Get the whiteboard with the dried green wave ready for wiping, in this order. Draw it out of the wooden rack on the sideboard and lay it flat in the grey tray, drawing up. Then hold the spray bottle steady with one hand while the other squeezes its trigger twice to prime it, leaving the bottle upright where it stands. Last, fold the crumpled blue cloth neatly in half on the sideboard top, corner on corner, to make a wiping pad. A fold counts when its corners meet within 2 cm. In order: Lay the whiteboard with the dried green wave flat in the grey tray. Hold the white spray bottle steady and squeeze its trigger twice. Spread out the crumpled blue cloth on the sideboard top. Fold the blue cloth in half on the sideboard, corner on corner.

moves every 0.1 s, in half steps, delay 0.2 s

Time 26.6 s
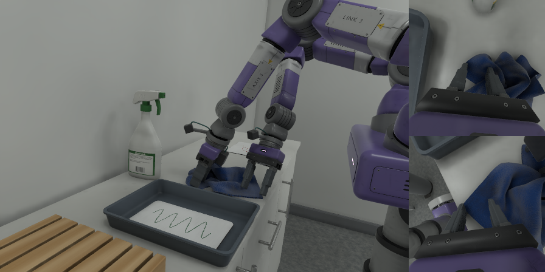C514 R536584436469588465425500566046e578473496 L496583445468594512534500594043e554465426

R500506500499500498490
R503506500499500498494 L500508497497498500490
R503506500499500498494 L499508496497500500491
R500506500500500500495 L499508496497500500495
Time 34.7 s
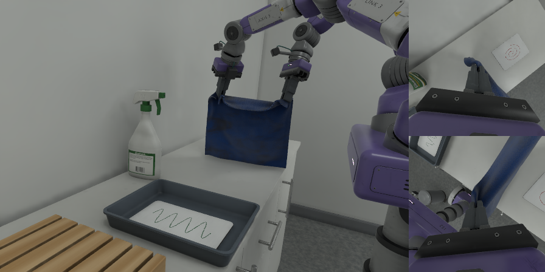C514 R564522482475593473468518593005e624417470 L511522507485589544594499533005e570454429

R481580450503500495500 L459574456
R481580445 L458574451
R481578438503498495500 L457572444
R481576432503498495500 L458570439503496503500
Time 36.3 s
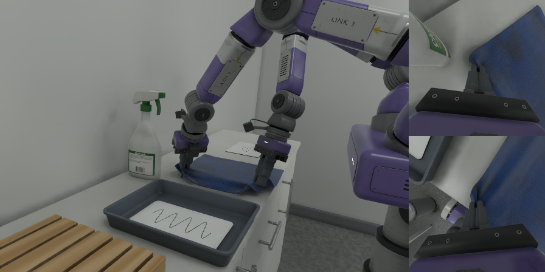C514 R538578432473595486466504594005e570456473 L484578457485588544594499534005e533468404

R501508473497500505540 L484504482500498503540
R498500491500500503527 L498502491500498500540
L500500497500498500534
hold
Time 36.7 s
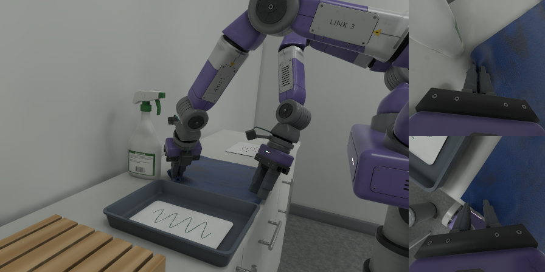C514 R536581424467593485466503594030e566465474 L480580450483588544594500535009e529470398

hold
hold
hold
hold
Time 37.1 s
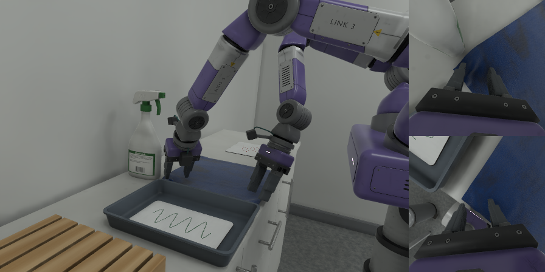C514 R536581423466593485465502594050e566465474 L480580449483588544594500535050e529470398

R501466502 L502466496
R504432507 L505434493500502500500
R507430520500494500500 L509428489500506500500
R505446540498488501500 L514446485500512500500
R499468572497480503500 L520468483500522500500
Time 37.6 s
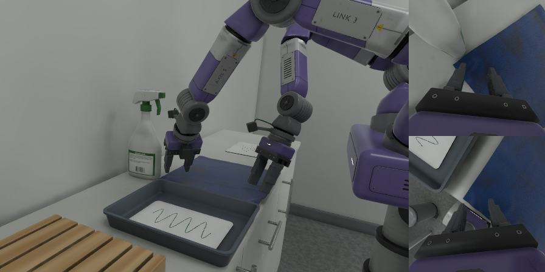C514 R536573424466593485466502594050e569457473 L480573449483588544594500535050e531464397

R498486596497472503500 L526484478500528500500
R499494609497468503500 L530494474500532500500
R500498613498466504500 L531498471499534498500
R500502613498466504500 L531502471499534498500
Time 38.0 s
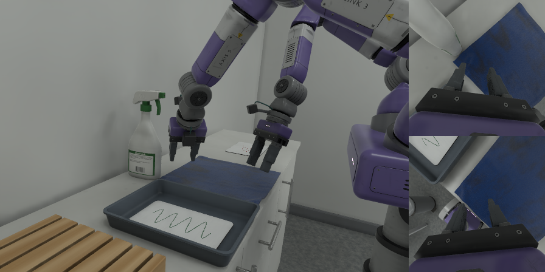C514 R537565439467592479452503588050e580447480 L484565445489588546598501521050e532456392

R501506612497468503500 L531506471500534500500
R502510609497468503500 L531510471500532500500
R502512607498468504500 L531512471500532500500
R502514604498470504500 L529514472500530500500
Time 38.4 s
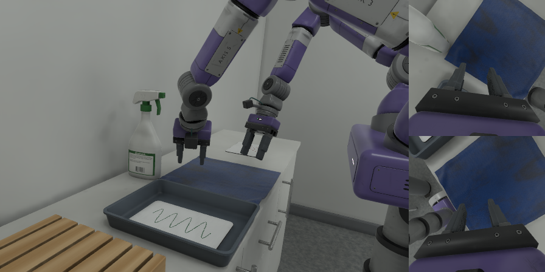C514 R537565464471591469431503572050e588446489 L491565438502588547600501495050e531455387

R504518602497470503500 L528516471499530498500
R504518602497470503500 L528516471499530498500
R504516597498474504500 L526516472500528500500
R503510558500484503500 L517510483500518500500
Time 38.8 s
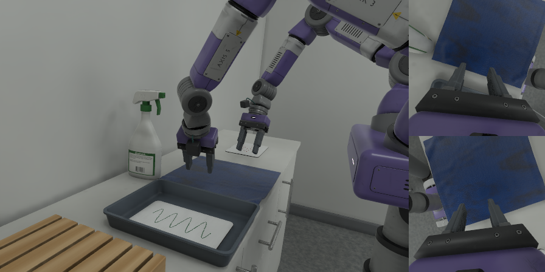C514 R537568487477589461416502554050e590454497 L498568432513588545596501471050e529456383

hold
R499500498500500500500
L500500500
hold
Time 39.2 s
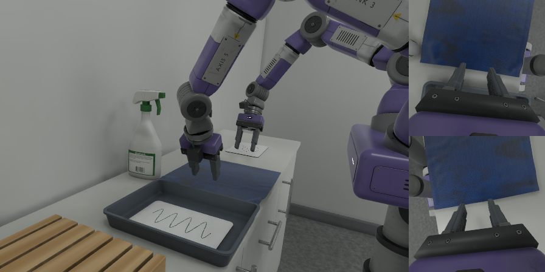C514 R538571501481588457409501542050e590461502 L502570428519588543591501458050e528457381

hold
hold
hold
R499500498
hold
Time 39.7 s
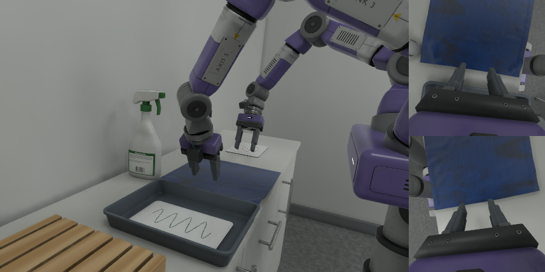C514 R538571500481588457409501542050e590461502 L502570428519588543591501458050e528457381

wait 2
R478522490500500500503 L495524512
R457544481 L491546523
R458548478 L492552525
R470542481501500502460 L495544522500500500460
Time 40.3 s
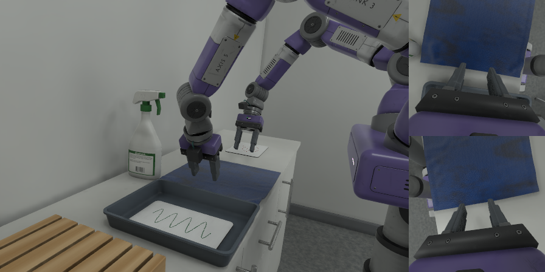C514 R536572499481588457409501542050e588463502 L501572429519588543591501458050e527459382

R483534483500500503460 L503534519500502500460
R493528485498500501460 L506528513500500500460
R496518493500500500460 L504518507500500500460
R499506498500500500490 L500508503500500500490
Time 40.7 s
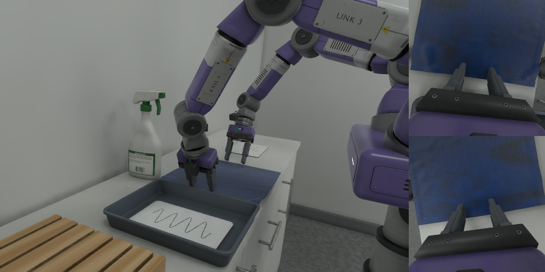C514 R529582495481588457409501542053e582472500 L500582434520588543591500458045e525468387

R503506500500500500490 L500506500500500500492
R501506502500500500492 L500506500500500500495
R501506502502500499493
R501506502502500499493
